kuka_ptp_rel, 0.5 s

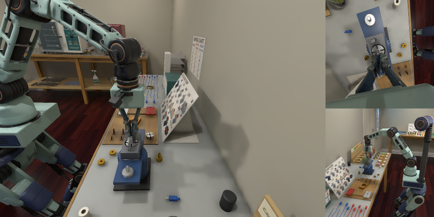R joints 4 33 -21 84 12 66 64, 552 -166 178, 0 0 -100, -100 0 0, 3. Torso joints 336. Base. Camera 631 -600 514, 6 88 -47, 100 -5 3

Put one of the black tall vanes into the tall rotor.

PTP_REL {A1 -0.01, A2 0.04, A3 0.01, A4 0.08, A5 0.02, A6 -0.12, A7 0.00}
GRIP(17.9)
